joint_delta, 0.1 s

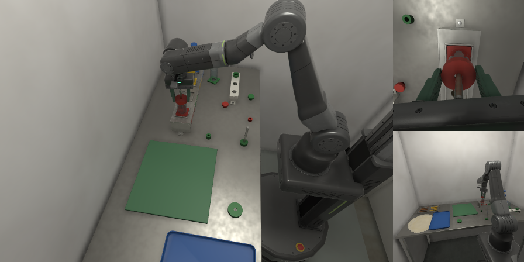R joints 6 42 66 0 71 -104, 629 -127 162, 0 0 -100, 99 14 0, 52. Torso joints 466. Base. Camera 433 556 824, 12 -61 -78, -99 -17 -2

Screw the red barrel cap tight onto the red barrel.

R500500500500501706495 B500500500
